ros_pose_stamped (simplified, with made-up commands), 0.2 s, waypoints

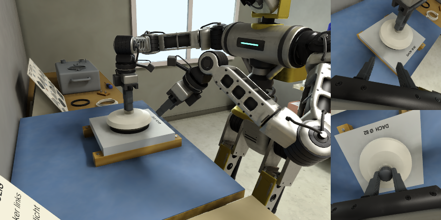R 484 -181 141, 0 0 -100, 10 99 0, 29. L 426 -11 177, 33 -58 -74, -87 -49 0, 54. Base. Camera 778 603 457, -46 -81 -37, -87 49 1
right_pose: {position: {x: 0.4835, y: -0.1813, z: 0.1413}, orientation: {x: -0.051, y: -0.999, z: -0.002, w: 0.001}}
right_gripper: {position: 0.0295}
left_pose: {position: {x: 0.4259, y: -0.0106, z: 0.1769}, orientation: {x: 0.806, y: -0.471, z: 0.309, w: 0.179}}
left_gripper: {position: 0.0541}
base: {forward: 0.0000, left: 0.0000, turn_left: 0.000}

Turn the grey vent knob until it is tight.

right_pose: {position: {x: 0.4824, y: -0.1812, z: 0.1413}, orientation: {x: -0.036, y: -0.999, z: -0.002, w: 0.002}}
right_gripper: {position: 0.0266}
left_pose: {position: {x: 0.4255, y: -0.0106, z: 0.1771}, orientation: {x: 0.806, y: -0.471, z: 0.310, w: 0.179}}
base: {forward: -0.0001, left: 0.0000, turn_left: 0.000}
